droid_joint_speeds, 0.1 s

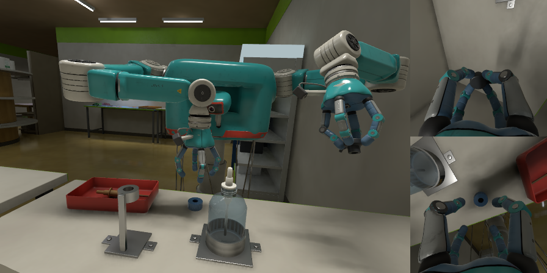R joints 75 38 -75 117 80 -88 -95, 353 -92 110, 0 0 -100, -99 -13 0, 66, tips 0 -40 123, 39 0 123, 0 40 123, -40 0 123. L joints 79 59 -64 113 -113 79 -75, 525 188 244, 50 -9 -86, -74 -56 -38, 23, tips 0 17 123, 18 0 122, 0 -19 122, -19 0 122. Torso joints 439. Base. Camera 863 -124 309, -98 9 -19, 8 100 5

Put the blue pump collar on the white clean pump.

[-0.25, -0.12, -0.33, -0.16, -0.39, 0.27, -0.66, 0.48, 0.000, 0.000, 0.000, 0.000, 0.000, 0.000, 0.000, 0.000, 0.000, 0.000, 0.000, 0.000, 0.00, 0.00, 0.00, 0.00, 0.00, -0.01, -0.01, 0.94, 0.000, 0.000, 0.000, 0.000, 0.000, 0.000, 0.000, 0.000, 0.000, 0.000, 0.000, 0.000, 0.000, 0.000, 0.000, 0.00]
